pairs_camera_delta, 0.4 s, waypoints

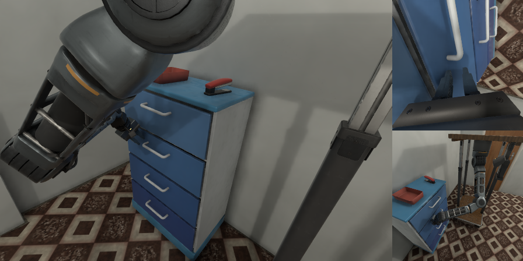R -285 46 884, 28 54 79, -55 76 -33, 26. Camera 1102, 9 -89 -45

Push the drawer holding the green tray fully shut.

position x=-3 y=+3 z=-7 rotation rx=+0.5 ry=+0.1 rz=+0.4 grip=+5
